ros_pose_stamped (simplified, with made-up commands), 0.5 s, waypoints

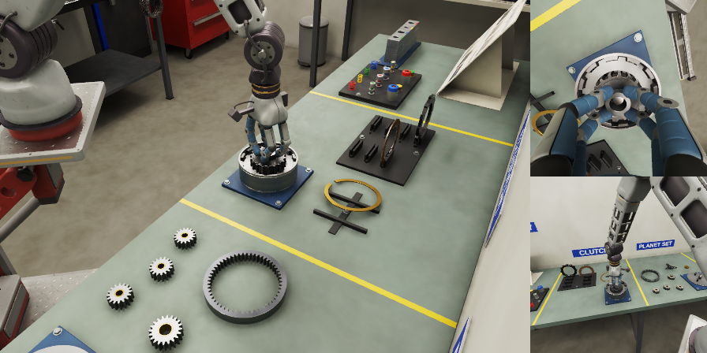R 707 -125 966, 1 1 -100, -44 90 0, 12, tips 19 -14 145, 18 14 145, -18 15 146, -18 -17 146. Base. Camera 586 -927 1524, 11 78 -62, 99 -15 -1
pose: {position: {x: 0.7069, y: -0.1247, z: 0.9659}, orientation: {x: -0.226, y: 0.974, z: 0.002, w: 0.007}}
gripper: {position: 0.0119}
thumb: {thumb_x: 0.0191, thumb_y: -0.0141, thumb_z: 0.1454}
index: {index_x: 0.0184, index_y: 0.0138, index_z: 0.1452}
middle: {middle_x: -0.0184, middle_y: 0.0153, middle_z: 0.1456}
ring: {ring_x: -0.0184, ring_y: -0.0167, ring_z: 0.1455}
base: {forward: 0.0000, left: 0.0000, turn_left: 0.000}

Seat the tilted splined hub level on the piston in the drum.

pose: {position: {x: 0.7062, y: -0.1251, z: 0.9632}, orientation: {x: -0.224, y: 0.975, z: 0.002, w: 0.007}}
gripper: {position: 0.0000}
thumb: {thumb_x: 0.0175, thumb_y: -0.0010, thumb_z: 0.1393}
index: {index_x: 0.0194, index_y: -0.0062, index_z: 0.1362}
middle: {middle_x: -0.0174, middle_y: -0.0078, middle_z: 0.1346}
ring: {ring_x: -0.0174, ring_y: 0.0063, ring_z: 0.1355}
base: {forward: -0.0001, left: -0.0002, turn_left: 0.000}
